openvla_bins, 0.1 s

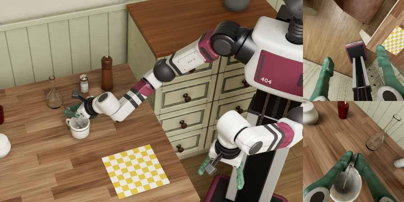R -318 41 1962, -76 16 62, 41 -63 66, 6. L 196 213 1425, -5 71 70, -91 -31 26, 100. Camera 1532, 5 -71 -70

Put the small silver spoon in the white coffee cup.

128 130 130 127 128 128 64 128 128 128 128 128 128 255
